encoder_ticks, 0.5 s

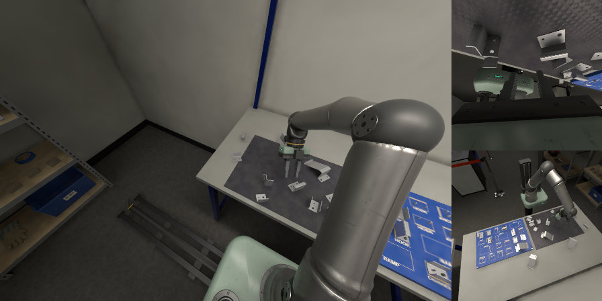R joints -5 36 15 98 -10 86 -7, 425 100 101, -58 -25 -78, 50 -86 -10, 35. Torso joints 507. Base. Camera 0 186 661, 56 30 -77, 47 -88 0
1986,2455,2223,3168,1930,3030,1973,35,507,0,0,2048

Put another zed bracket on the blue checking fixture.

1857,2588,2219,2973,1994,3149,2161,35,507,0,0,2048
